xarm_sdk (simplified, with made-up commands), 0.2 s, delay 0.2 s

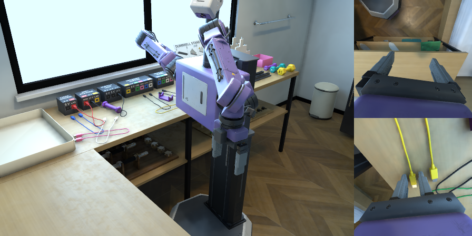R -148 -426 17, -5 0 -100, -6 -100 0, 30. L 329 486 278, 0 0 -100, 0 100 0, 94. Base. Camera 847 1066 801, -46 -77 -45, -86 51 0
right.set_servo_cartesian([-147.8, -426.3, 17.1, 179.9, 2.8, -3.3])
right.set_gripper_position(269)
left.set_servo_cartesian([329.4, 486.0, 277.9, 180.0, 0.0, 180.0])
left.set_gripper_position(850)
base.move(0.0, 0.0, 0.0)

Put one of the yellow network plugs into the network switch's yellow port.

right.set_servo_cartesian([-147.7, -426.4, 17.2, 179.8, 2.9, -3.3])
right.set_gripper_position(0)
left.set_servo_cartesian([329.5, 486.1, 277.8, 180.0, 0.0, 180.0])
base.move(-0.1, 0.0, 0.0)
